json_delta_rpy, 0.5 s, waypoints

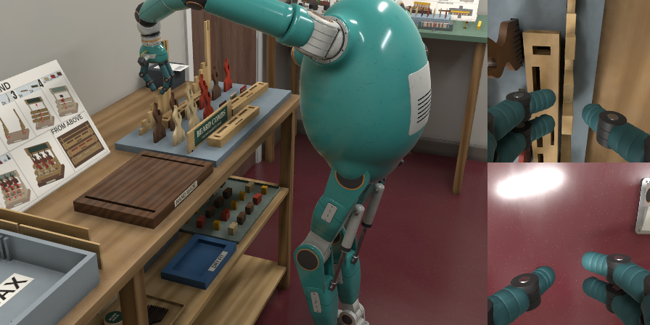R 12 -390 490, 0 -2 -100, 0 100 -2, 21, tips 0 -20 146, 12 18 146, -12 18 146. L 516 306 995, 3 -14 -99, 99 17 0, 21, tips 0 20 146, 12 -19 147, -12 -19 147. Base. Camera -686 1664 1586, 49 -76 -43, -84 -54 -1

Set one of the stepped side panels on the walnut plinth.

{"right": {"position": {"x": -0.6, "y": -0.7, "z": -0.8}, "thumb": {"thumb_x": 0.0, "thumb_y": 0.0, "thumb_z": 0.1}, "index": {"index_x": 0.0, "index_y": -0.2, "index_z": 0.0}, "middle": {"middle_x": 0.0, "middle_y": -0.2, "middle_z": 0.0}}, "left": {"position": {"x": 0.0, "y": 0.0, "z": -30.0}, "rotation": {"roll": 0.4, "pitch": 0.8, "yaw": 0.2}, "thumb": {"thumb_x": 0.0, "thumb_y": 0.3, "thumb_z": 0.1}, "index": {"index_x": 0.0, "index_y": -0.3, "index_z": 0.1}, "middle": {"middle_x": 0.0, "middle_y": -0.3, "middle_z": 0.1}}, "base": {"forward": -0.1, "left": -0.4, "turn_left": 0.0}}
